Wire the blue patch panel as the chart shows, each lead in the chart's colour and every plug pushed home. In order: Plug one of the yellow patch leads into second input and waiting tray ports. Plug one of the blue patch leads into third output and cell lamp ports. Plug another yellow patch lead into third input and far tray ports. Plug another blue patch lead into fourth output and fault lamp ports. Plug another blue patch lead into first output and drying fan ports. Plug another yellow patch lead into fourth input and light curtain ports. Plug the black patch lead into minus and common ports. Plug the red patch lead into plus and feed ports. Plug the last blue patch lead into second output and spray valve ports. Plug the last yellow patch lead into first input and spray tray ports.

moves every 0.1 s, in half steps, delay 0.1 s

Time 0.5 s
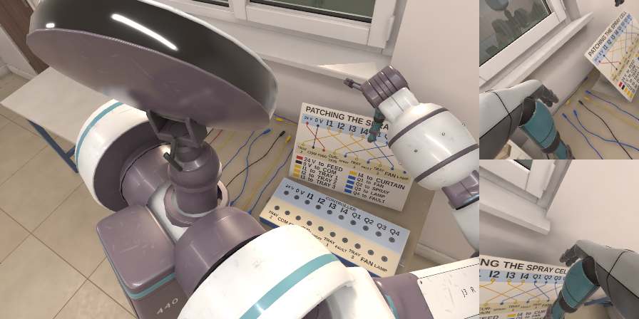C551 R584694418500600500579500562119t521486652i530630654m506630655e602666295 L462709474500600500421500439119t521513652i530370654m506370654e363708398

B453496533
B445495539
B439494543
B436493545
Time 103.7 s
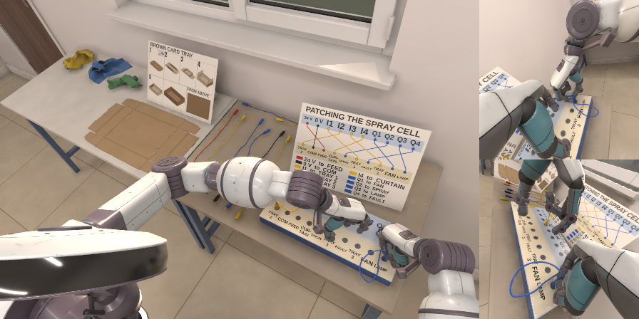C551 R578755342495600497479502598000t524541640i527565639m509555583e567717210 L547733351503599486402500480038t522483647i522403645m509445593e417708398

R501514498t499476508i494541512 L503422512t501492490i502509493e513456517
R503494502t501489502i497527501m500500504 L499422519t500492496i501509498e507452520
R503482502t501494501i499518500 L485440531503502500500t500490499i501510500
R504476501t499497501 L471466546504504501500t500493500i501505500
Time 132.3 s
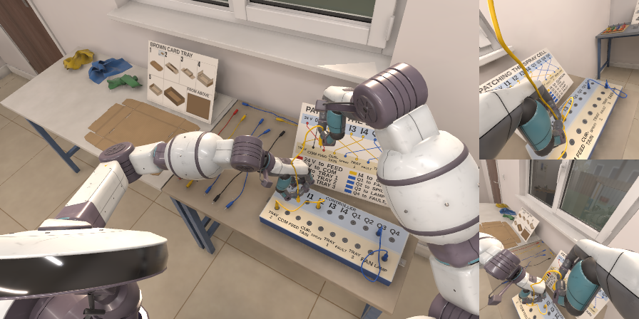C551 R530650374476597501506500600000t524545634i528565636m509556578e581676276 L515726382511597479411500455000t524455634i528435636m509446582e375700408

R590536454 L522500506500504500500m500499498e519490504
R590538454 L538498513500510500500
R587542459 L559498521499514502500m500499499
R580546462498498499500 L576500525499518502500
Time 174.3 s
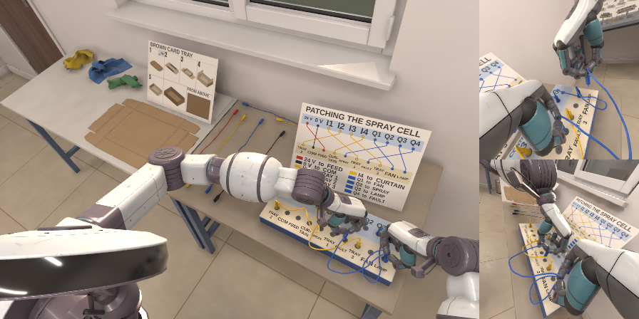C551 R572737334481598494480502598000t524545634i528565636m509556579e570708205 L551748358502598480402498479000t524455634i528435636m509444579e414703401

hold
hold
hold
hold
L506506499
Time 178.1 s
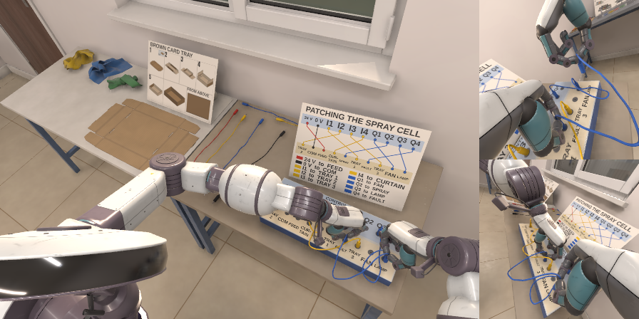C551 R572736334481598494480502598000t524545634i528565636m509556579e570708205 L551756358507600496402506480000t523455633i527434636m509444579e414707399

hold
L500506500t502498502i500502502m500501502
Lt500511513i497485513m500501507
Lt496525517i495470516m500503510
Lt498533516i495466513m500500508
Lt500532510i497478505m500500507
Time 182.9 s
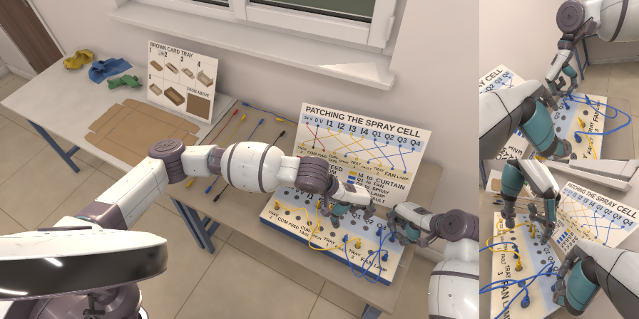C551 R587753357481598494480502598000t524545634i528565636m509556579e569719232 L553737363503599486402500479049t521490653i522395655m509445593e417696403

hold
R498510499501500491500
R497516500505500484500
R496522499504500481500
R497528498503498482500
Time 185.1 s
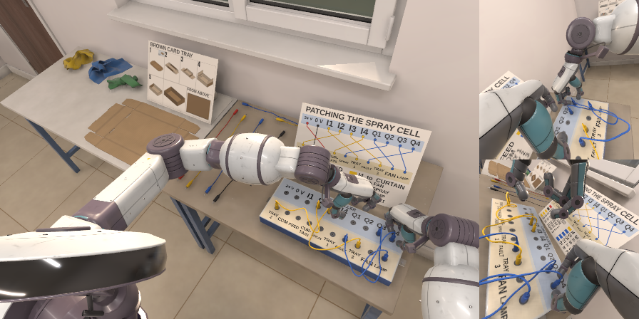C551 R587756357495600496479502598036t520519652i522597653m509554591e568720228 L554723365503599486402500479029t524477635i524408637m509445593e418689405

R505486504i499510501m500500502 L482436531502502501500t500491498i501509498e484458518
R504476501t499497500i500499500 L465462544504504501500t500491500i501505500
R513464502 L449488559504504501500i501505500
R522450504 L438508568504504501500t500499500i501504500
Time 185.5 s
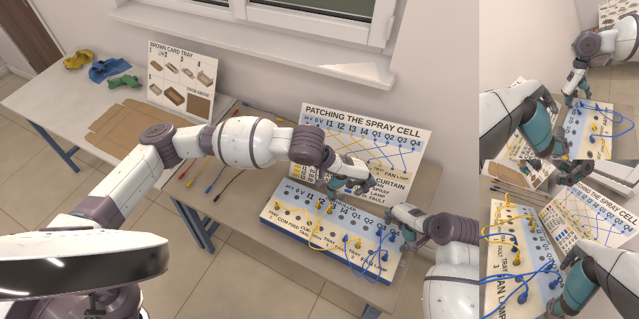C551 R588753357495600497479502598049t522511653i521606655m509554592e569719228 L549714372503599489402501481016t524468634i526416635m509445593e415683408

R527438500 L431522574506504502500e418502517
R528426496 L430524575506504502500t500499500e419498515
R528414488 L430522575506504502500t500497500e419498513
R525408483 L430526573506506502500t500500499i500502499e421502509
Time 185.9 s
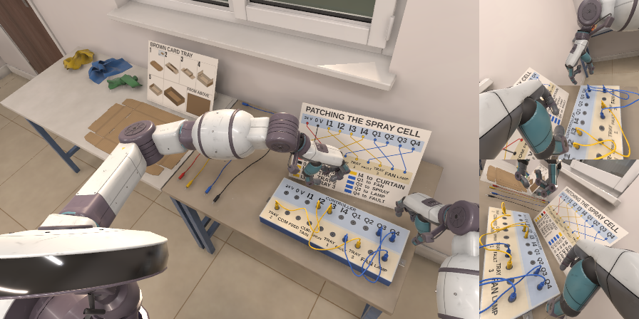C551 R594738357495600497480502598049t522511653i521606655m509554592e572714230 L534718388502600493401501484013t524466634i526420635m509445593e398683412

R522410484 L431522574506506502500t500498499i500504499m500500497e421498507
R519424484 L430524575506504502500t500498500i500500501m499500500
R514444488 L430524575506504502500t500499500i500501500m499500500
R508466493 L430524575507504500500t500499500i500498500m500500502
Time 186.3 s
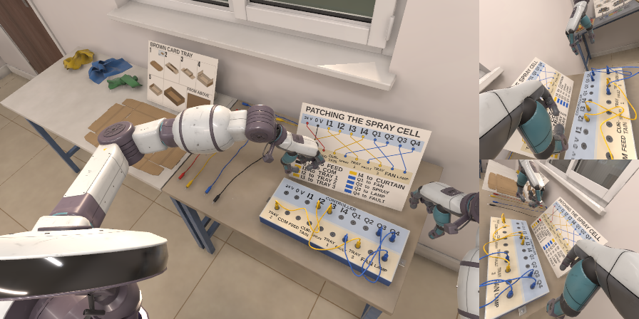C551 R598720353495600497480502598049t522511653i521606655m509554592e576706231 L519723404501600498401501488010t524464633i526422635m508445592e381683413

R502486497 L430522575507504500500m500500501
L430524575506504502500e436492496
R500500500 L431524574506504502500e439490495
L431522574506504502500e441494492
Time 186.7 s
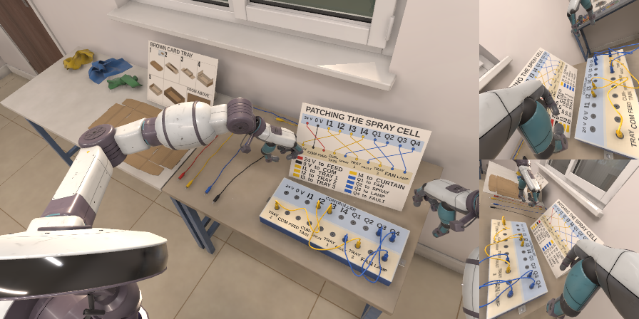C551 R599717353495600497480502598049t522511653i521606655m509554592e577704231 L502729423501600504400501491010t524463633i526420635m508445593e363683412

L430524575506504502500e443498490
L430522575507506500500e448498490
L430526573506506502500e451498489
L430522575506504502500e454496489
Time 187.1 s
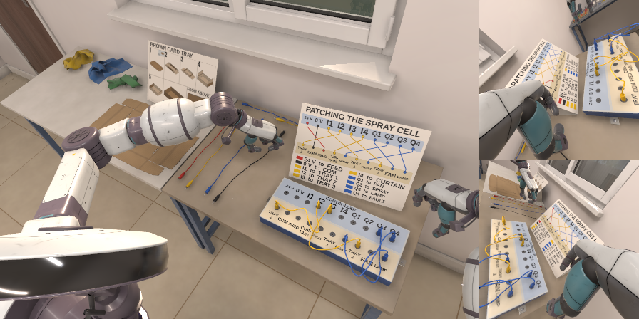C551 R599717353495600497480502598049t522511653i521606655m509554592e577704231 L487733440500600508400501496010t524463633i526420635m508445593e351682410

L431526574507504500500e457498488
L434528571507504500500e464500488
L439536567506502502500e471504489
L445542559e477508491
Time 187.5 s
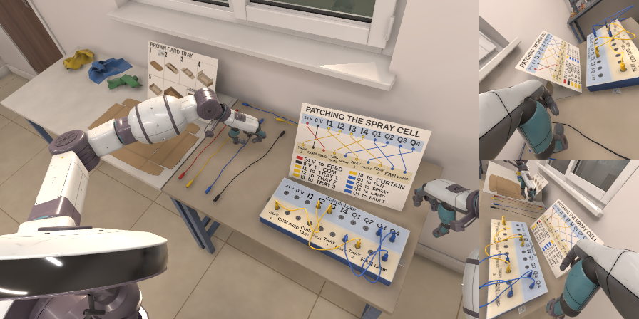C551 R599717353495600497480502598049t522511653i521606655m509554592e577704231 L475739453501599513400501498010t524463633i526420635m508445593e344682408

L451552553502500501500e483514490
L456556550e489516492
L462554542
L466550532
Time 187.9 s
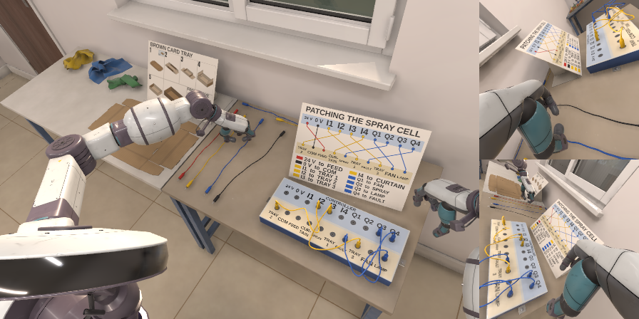C551 R599717353495600497480502598049t522511653i521606655m509554592e577704231 L465750465500599514400500498010t524463633i526420635m508445593e340685406

L478532524
L487520515
L494510505
L499504502
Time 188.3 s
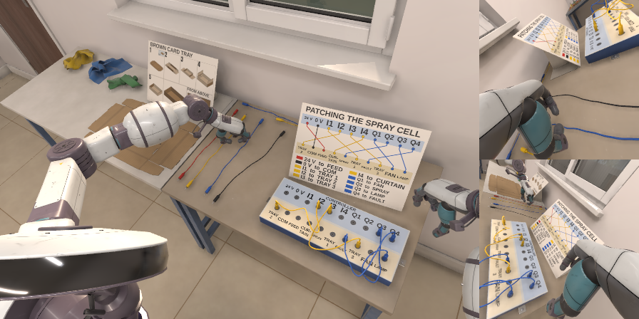C551 R599717353495600497480502598049t522511653i521606655m509554592e577704231 L460756470500599514400500498010t524463633i526420635m508445593e340688405

hold
L500500500
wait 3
Rt500503497i500498499 L500512500
Rt501507490i501494493 L501528498
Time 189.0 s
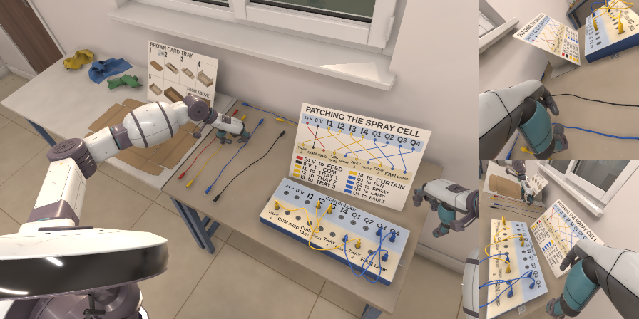C551 R599717353495600497480502598049t522511653i521606655m509554592e577704231 L460756470500599514400500498010t524463633i526420635m508445593e340688405

Rt502511483i502492487 L501544498500502500500
Rt502509484i502492484 L503552500
Rt501508490i502492488 L500554500
Rt501508496i502491494 L500546500e507512498
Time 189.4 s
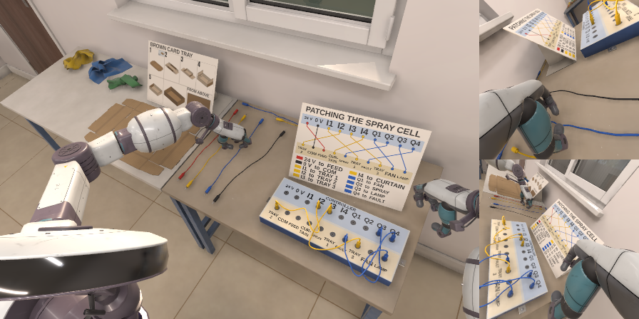C551 R599717353495600497480502598030t524523635i524594639m509554592e577704231 L461766470500599514400500499010t524463633i526420635m508445593e341692404

Rt500506499i501496498 L500536500
Rt500500499i500498499 L500526500
Rt500498500i500498500 L501518498
Rt500501500i500498500 L500510500
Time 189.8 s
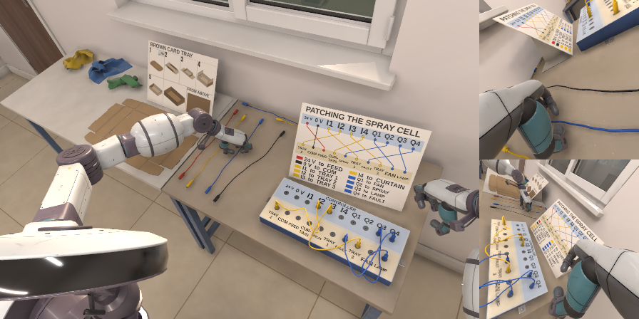C551 R599717353495600497480502598022t524528633i525588635m509554592e577704231 L461774470500599514400500499010t524463633i526420635m508445593e343695404

Rt500501500
Rt500504499i500496499m500500497 Li499499501
Rt500499500i500499500m500500501
Rt500501500i500501500 Li499499502
Lt500499500i500500501
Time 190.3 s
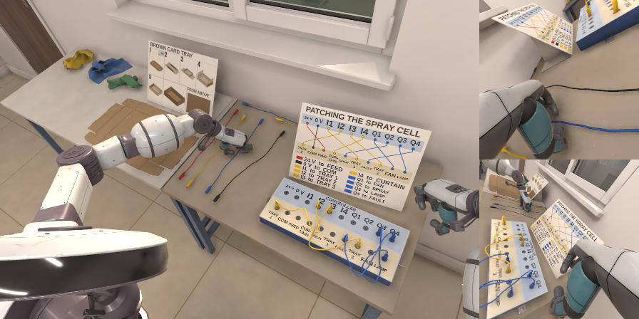C551 R599717353495600497480502598019t524530633i525585635m509554592e577704231 L461774469500599514400500499010t524463633i526421634m508445593e343695404

Ri500501500 Lt499495500i500504501
R502500501 Lt500495500
Li501504500
Lt500498500i500504500
Lt500498500i500504501
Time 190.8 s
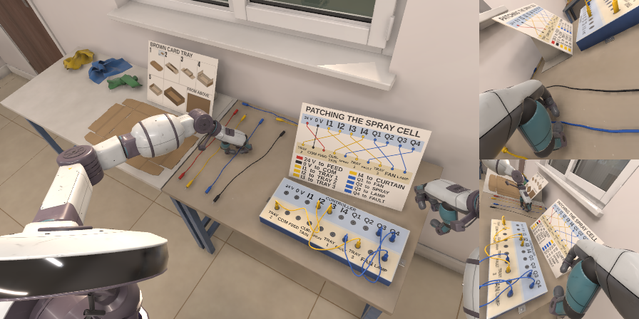C551 R599717353495600497480502598019t524531633i525586635m509554593e577704231 L461774470500599514400501499003t524459633i527424635m508445593e343695404

Lt500497500i500504501
Lt500497500i500504501
Lt500496500i501504500
Lt500496500i501504500
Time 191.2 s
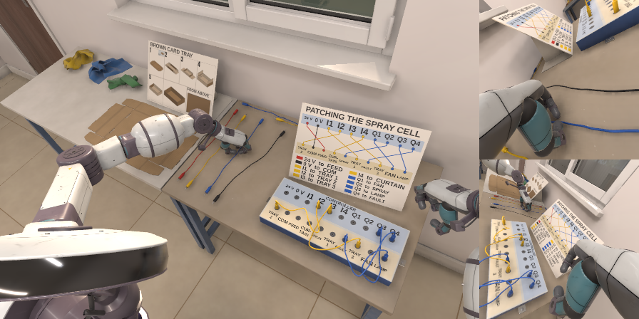C551 R599717353495600497480502598019t524531633i525586635m509554593e577704231 L461774470500599514400501499000t524456633i527429635m508445593e343695404

Lt500496500i500504501
Lt500496500i500504501
Lt500496500i500504500
L497500500t500495500i501504500
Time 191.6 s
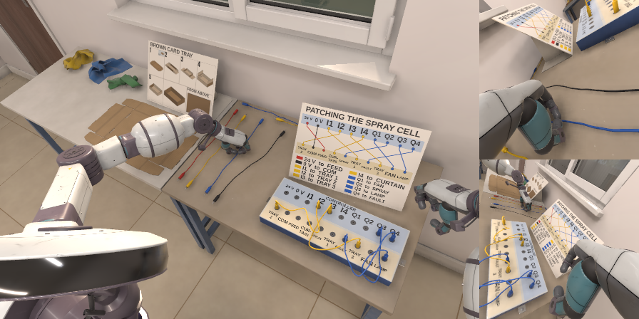C551 R599717353495600497480502598019t524531633i525586635m509554593e577704231 L461774469500599514400500499000t524451634i528434635m508445593e343695404

L497494500i501504499
L498482499t500498498i500502499m500500499
L504466495t500495497i501505497m500500496
L509448491
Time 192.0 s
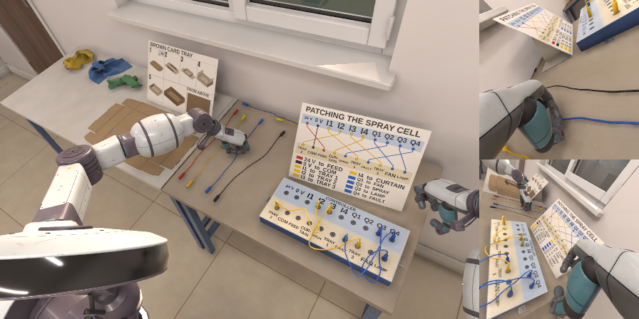C551 R599717353495600497480502598019t524531633i525586635m509554593e577704231 L460771469500599514400500499000t524451634i528434636m508445592e342693404

R498500499 L509436487t500496498i501504498m500500496
R494502501 L513422482m500500496e488466506
R490502503 L514412481m500500496e489460509
R481504506502502501500 L516404477e491460509
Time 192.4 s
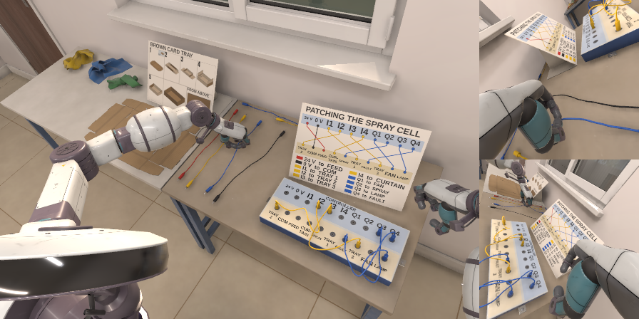C551 R599717353495600497480502598019t524531633i525586635m509554593e577704231 L463759467500599514400500499000t525450634i528435636m508445588e340689405

R469506509500504503500 L519402474
R456506513499506504500 L519396474
R445512514501508506500 L517400473
R434514519501508506500 L519400474e503462510
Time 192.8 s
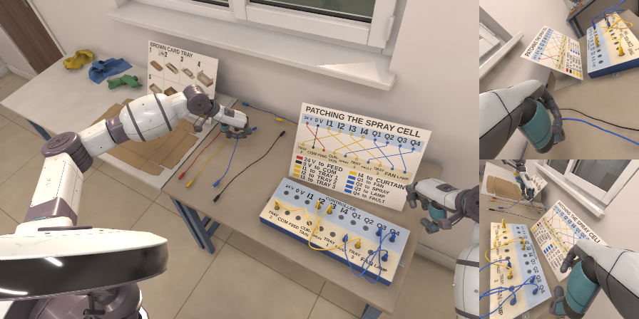C551 R592718355493600497482502598019t524531633i525586635m509554593e576706231 L466737461500599514400500499000t525450634i528435636m508445585e339681407

R425514522500510507500 L520400473e505458511
R422514522500510507500 L522402469
R422514522501510508500 L525410466497498500500
R422514522501510508500 L531418458496496499500
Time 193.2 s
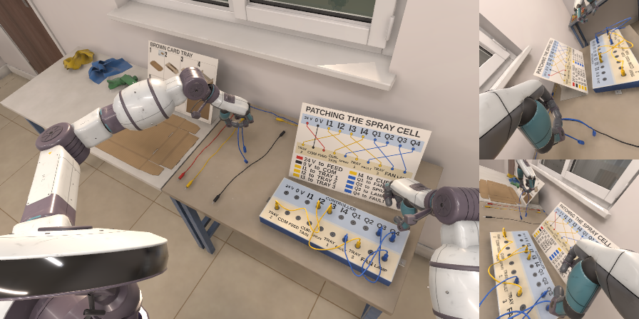C551 R576721359488599498489501599019t524531633i525586635m509554593e574711232 L470716455500599514400500499000t525450634i528434636m508445585e340673409

R419516523500510510500 L535432452493496500500
R421516524500510507500 L541444443491496499500
R424514523500510507500 L547454435491494499500e529482511
R429512520500510507500 L554464426488494499500e533484512
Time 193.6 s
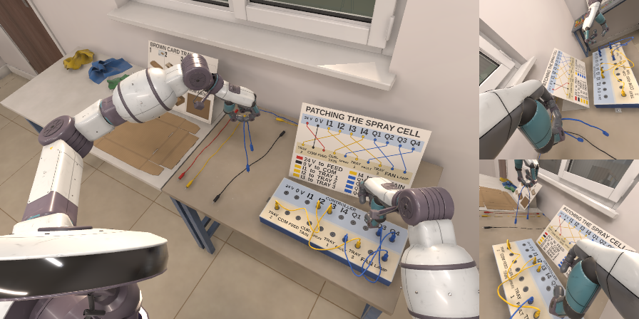C551 R559724364482598499497501600019t524531633i525586635m509554593e571716235 L477701444500599510400501496000t525450634i528435636m508445585e345669411

R435512517502508507500 L556470420487492498500
R447510516501506506500 L558476416487492498500
R456508513499506504500 L558476416487492498500t500495497m500500499
R469506509500504503500 L560476418487492498500i500505497m501500497e549492511
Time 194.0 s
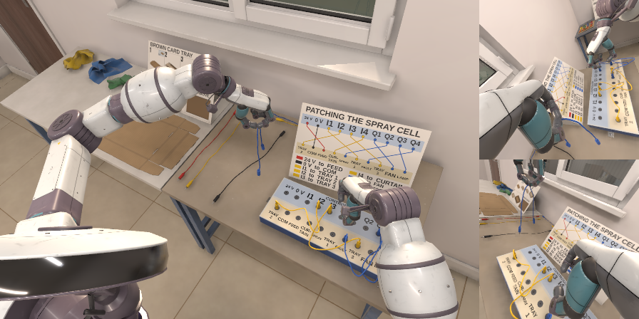C551 R545727368477597500503500600019t524531633i525586635m509554593e568722239 L489694427501600501400501490000t525450634i528435636m508445585e353667413

R481506506 L560476418487492498500m501500497e552490510
R492502501 L558476416487492498500m500500497e553492509
L558478416485492497500t501494497m500499497e554498507
R500498500 L558476416485492497500e560496506
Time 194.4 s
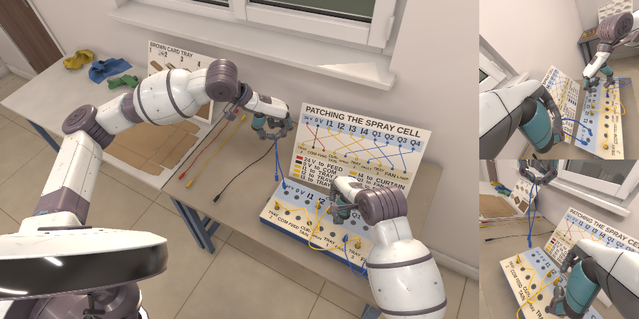C551 R540728370476597501505500600019t524531633i525586635m509554593e566723240 L503688406503600490401501483000t524450634i528435636m509445581e368665416

L557478418487492498500m500499498e562494506
L553480424490494497500
L547482433490494497500
L538482444490494497500
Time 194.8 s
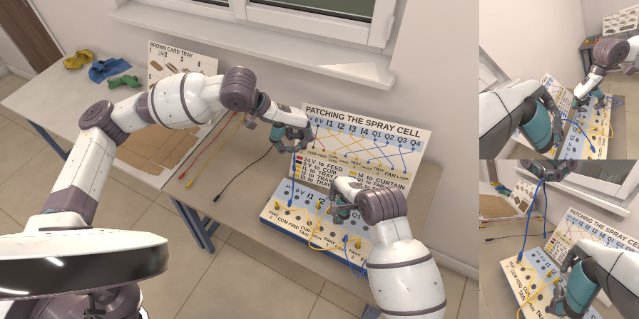C551 R540728370476597501505500600019t524531633i525586635m509554593e566724241 L514684391504598483402501478000t524450634i528435636m509444579e378664417

L530486455492496497500
L522492469t500495497i501505497
L514494481497498500500t500496498i501504498m500501502
L507498490497498500500m500501503
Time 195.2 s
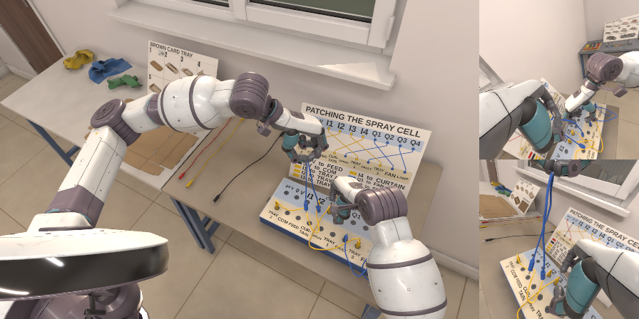C551 R540728370476597501505500600019t524531633i525586635m509554593e566724241 L521681380506597477403501475000t524450634i528435636m509444579e387664417

Lm500501504
Lm500501504
hold
hold
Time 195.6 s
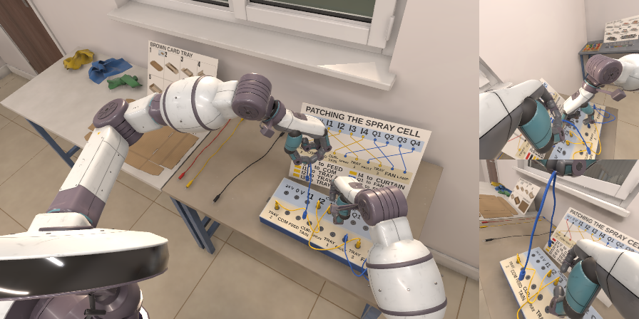C551 R540728370476597501505500600019t524531633i525586635m509554593e566724241 L522681379506597476403500474000t524450634i528435636m509446584e387664417

hold
hold
Lm500500501
hold
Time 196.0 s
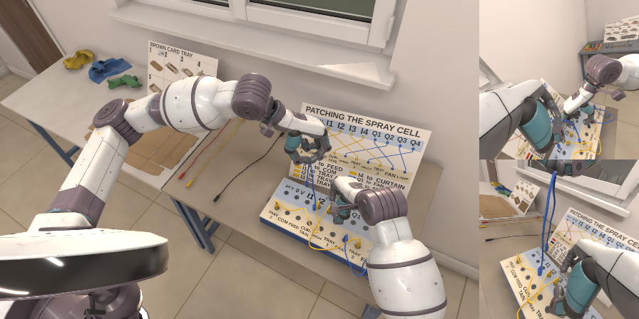C551 R540728370476597501505500600019t524531633i525586635m509554593e566724241 L522681379506597476403500474000t524450634i528435636m509446584e387664417

hold
hold
hold
hold
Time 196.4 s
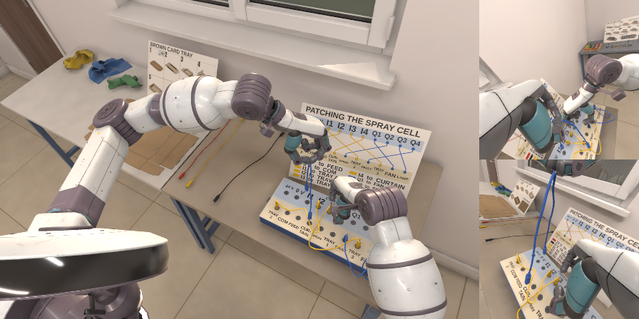C551 R540728370476597501505500600019t524531633i525586635m509554593e566724241 L522681379506597476403500474000t524450634i528435636m509446585e387664417

hold
hold
hold
hold
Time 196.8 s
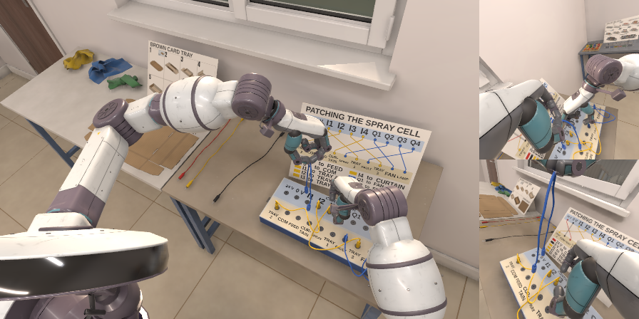C551 R540728370476597501505500600019t524531633i525586635m509554593e566724241 L522681379506597476403500474000t524450634i528435636m509446585e387664417

hold
hold
hold
hold
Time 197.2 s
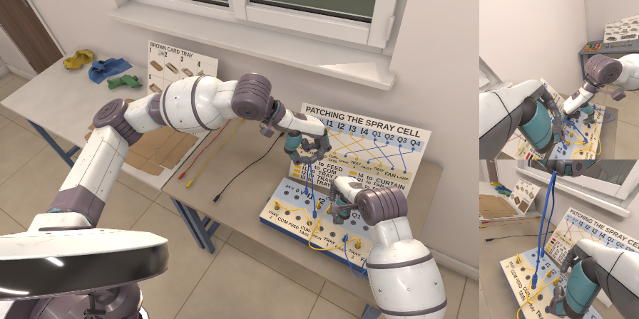C551 R540728370476597501505500600019t524531633i525586635m509554593e566724241 L522681379506597476403500474000t524450634i528435636m509446585e387664417

hold
hold
hold
hold
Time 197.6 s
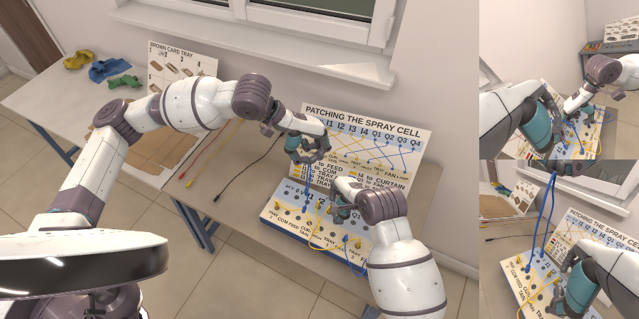C551 R540728370476597501505500600019t524531633i525586635m509554593e566724241 L522681379506597476403500474000t524450634i528435636m509446585e387664417

hold
hold
hold
hold
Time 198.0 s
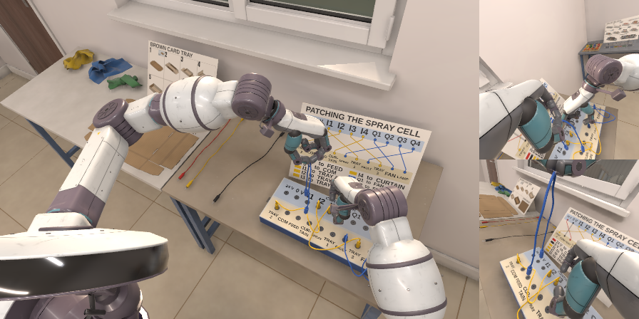C551 R540728370476597501505500600019t524531633i525586635m509554593e566724241 L522681379506597476403500474000t524450634i528435636m509446585e387664417

hold
hold
hold
hold
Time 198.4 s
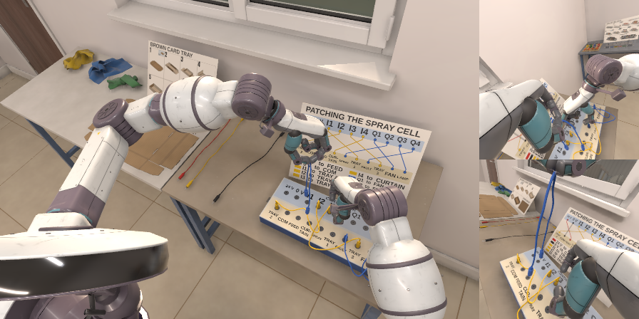C551 R540728370476597501505500600019t524531633i525586635m509554593e566724241 L522681379506597476403500474000t524450634i528435636m509446585e387664417

hold
hold
hold
hold
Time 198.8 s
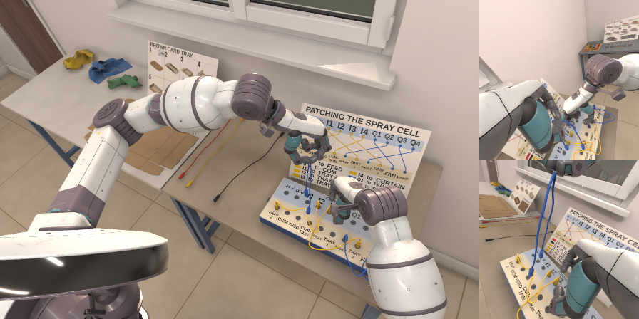C551 R540728370476597501505500600019t524531633i525586635m509554593e566724241 L522681379506597476403500474000t524450634i528435636m509446585e387664417

hold
R498500506
R494498515
R490496527
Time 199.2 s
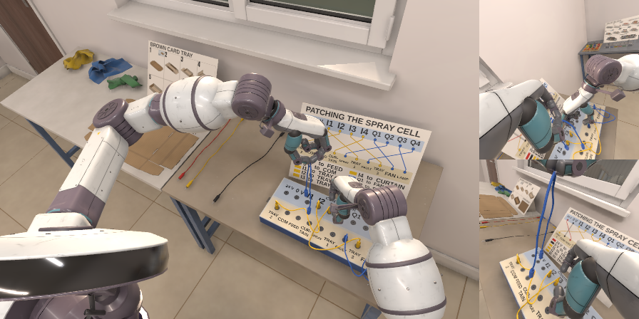C551 R539728371476597501505500600019t524531633i525586635m509554593e566724242 L522681379506597477403500474000t524450634i528435636m509446585e387664417

R487496535
R483494544
R477494548
R474494546500502500500
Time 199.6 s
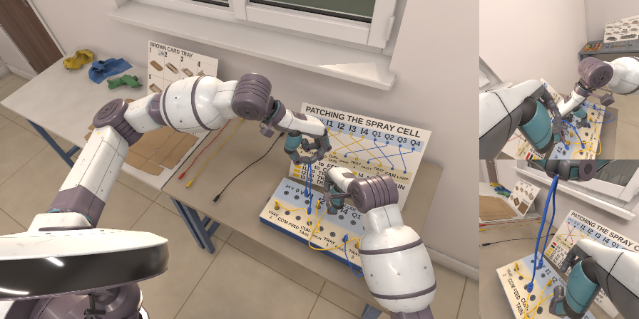C551 R536727379476597501505500600019t524531633i525586635m509554593e565725250 L522681379506597476403500474000t524450634i528435636m509446585e387664417

R470496535
R471496523
R471498513
R476498505
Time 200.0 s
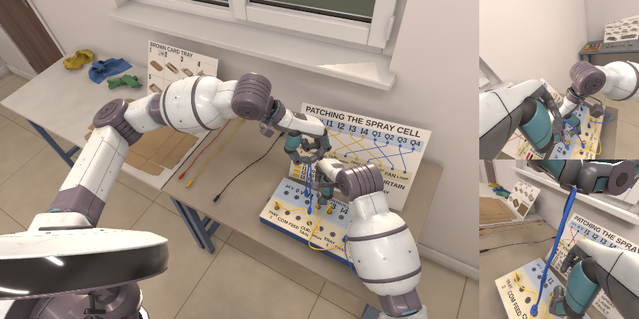C551 R530726386476597501506501600019t524531633i525586635m509554593e563726259 L522681379506597476403500474000t524450634i528435636m509446585e387664417

R486500502
R493500500
hold
hold
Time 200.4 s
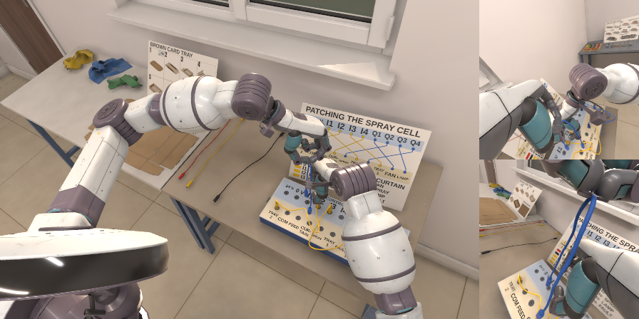C551 R527726386476597501506500600019t524531633i525586635m509554593e562727261 L522681379506597476403500474000t524450634i528435636m509446585e387664417

hold
R496500499t500503500i500496500
R488500499t500505500i501495500
R481500499i501495500
R477500501i501495500
R480500500i500495500
